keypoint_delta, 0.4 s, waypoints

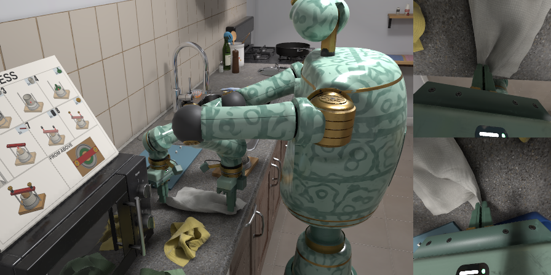R -167 692 1131, 2 100 0, -50 1 -86, 2. L 53 699 1077, -1 100 0, 47 1 88, 2. Base. Camera 726, -1 39 92, 100 4 0

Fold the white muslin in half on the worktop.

R498507493500500503496500495 L498504496498499496502500504 B500500500
